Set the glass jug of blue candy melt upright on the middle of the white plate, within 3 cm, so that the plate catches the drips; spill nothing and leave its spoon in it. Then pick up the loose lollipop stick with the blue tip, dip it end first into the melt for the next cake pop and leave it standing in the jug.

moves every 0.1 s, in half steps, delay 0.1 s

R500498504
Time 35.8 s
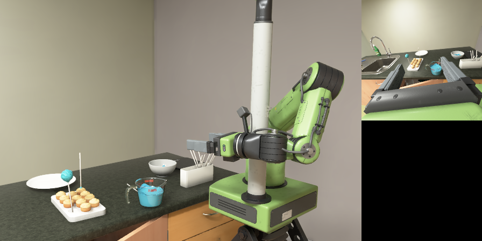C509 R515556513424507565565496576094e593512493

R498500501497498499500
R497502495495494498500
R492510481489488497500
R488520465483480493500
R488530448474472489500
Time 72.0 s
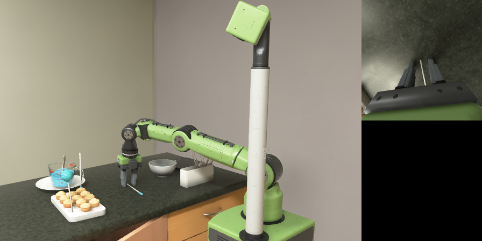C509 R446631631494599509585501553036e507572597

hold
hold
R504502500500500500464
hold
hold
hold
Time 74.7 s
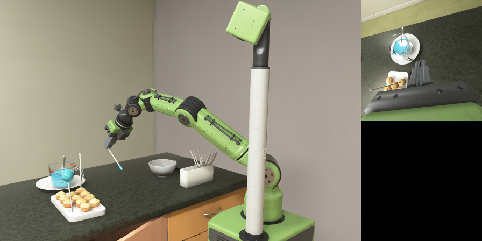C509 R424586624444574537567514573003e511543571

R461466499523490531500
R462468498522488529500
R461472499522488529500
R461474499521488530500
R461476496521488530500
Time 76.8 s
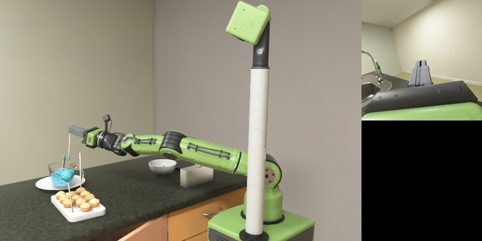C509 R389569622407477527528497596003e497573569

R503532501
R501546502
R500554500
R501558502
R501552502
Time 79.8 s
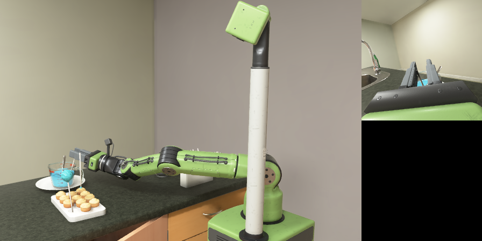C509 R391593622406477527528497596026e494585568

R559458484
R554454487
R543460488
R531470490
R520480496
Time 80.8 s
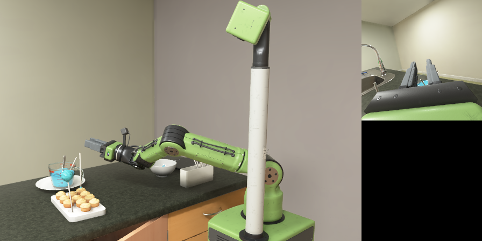C509 R407581617406477527528497596026e497565555

hold
hold
hold
hold
hold
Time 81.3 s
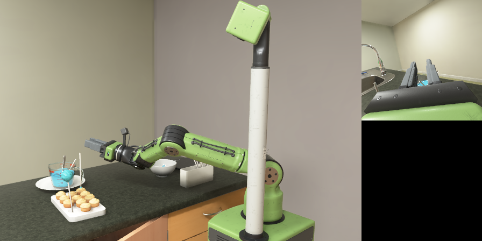C509 R407581617406477527528497596026e497565555

hold
hold
hold
hold
hold
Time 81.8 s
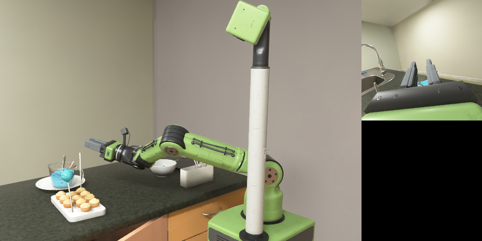C509 R407581617406477527528497596026e497565555

hold
hold
hold
hold
hold
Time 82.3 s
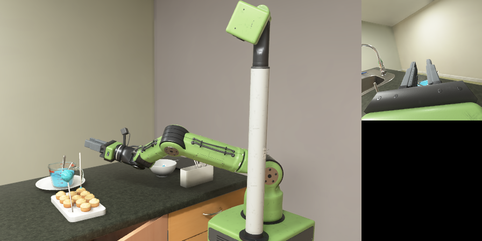C509 R407581617406477527528497596026e497565555

done
